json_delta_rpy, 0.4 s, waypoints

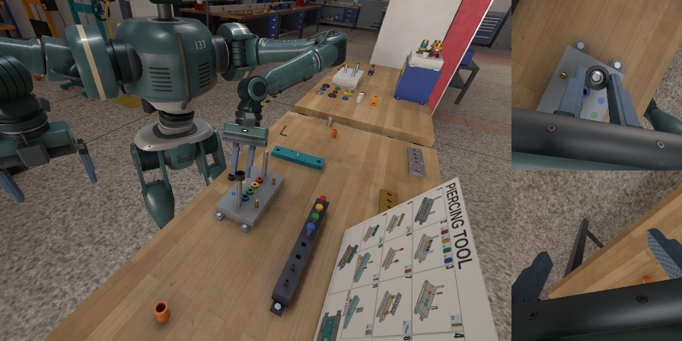R 340 -344 206, -1 -1 -100, -1 100 -1, 110. L 413 35 152, 33 -33 -88, -70 -71 0, 26. Base. Camera 853 -228 549, -65 46 -61, 54 84 6

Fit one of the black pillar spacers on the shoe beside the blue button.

{"right": {"position": {"x": -0.1, "y": -0.3, "z": 0.3}}, "left": {"position": {"x": -0.7, "y": 0.1, "z": -10.9}, "rotation": {"roll": -0.2, "pitch": 0.3, "yaw": 0.0}, "grip": 0.15}, "base": {"forward": -0.2, "left": 0.1, "turn_left": 0.0}}
